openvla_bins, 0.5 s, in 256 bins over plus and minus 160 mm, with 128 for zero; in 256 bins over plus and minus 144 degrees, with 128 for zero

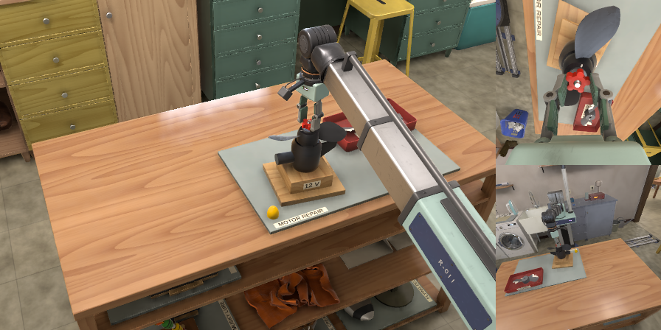R 160 -116 1398, -1 76 65, -63 -51 58, 36. Base. Camera 1044, 1 -76 -65

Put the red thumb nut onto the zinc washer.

129 128 128 127 169 163 1 128 128 128
